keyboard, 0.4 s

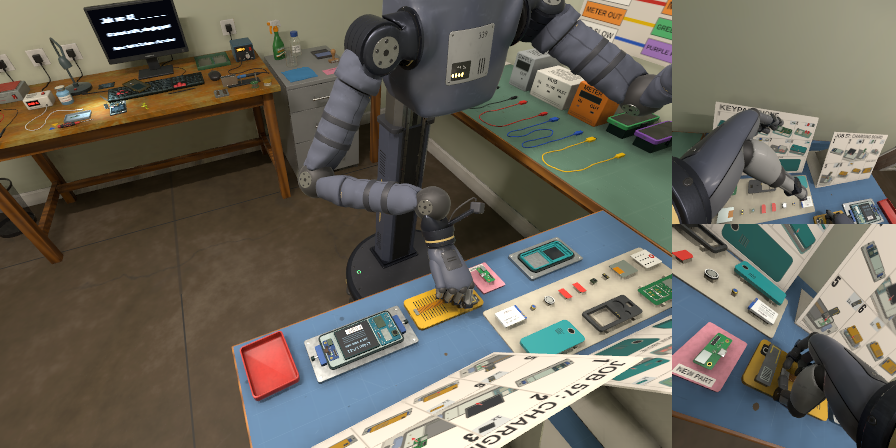R 221 674 454, 1 100 -4, 32 -4 -95, 3, tips 18 34 106, 18 59 108, 6 44 63, -10 42 56, -22 42 51. L 565 282 454, -74 55 -38, -49 -5 87, 96, tips 15 12 123, 21 -106 124, 4 -106 125, -13 -107 122, -28 -104 102. Base. Camera 680, -4 69 72, 100 5 0

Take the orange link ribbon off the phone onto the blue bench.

R> z5 thumb 0 -8 2 index -1 10 3 ring 0 -1 0
